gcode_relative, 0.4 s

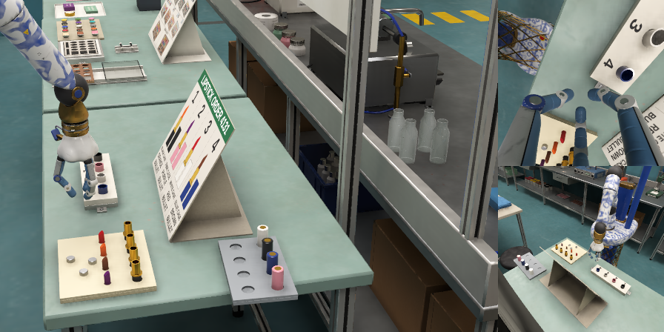R 415 153 71, 0 1 -100, 100 1 0, 26, tips 0 -21 147, 18 10 147, -19 10 147. Base. Camera 418 -1474 883, 22 88 -43, 97 -24 0

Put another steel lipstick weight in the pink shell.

G91 G1 X-17.2 Y-93.5 Z-1.7 A0.0 B0.0 C0.0 S25.8
